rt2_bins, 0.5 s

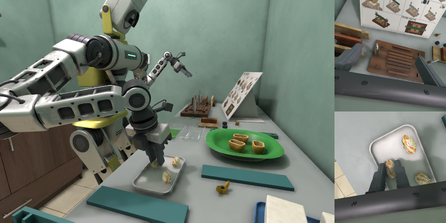R 315 -304 29, 11 33 -94, 95 -32 0, 19. L 314 501 248, 76 -4 -65, -4 -100 1, 110. Base. Camera 454 -725 275, -24 94 -23, 97 24 -1

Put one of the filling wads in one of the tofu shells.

0 132 133 173 128 128 121 212 128 128 128 128 128 128 0 128 128 128
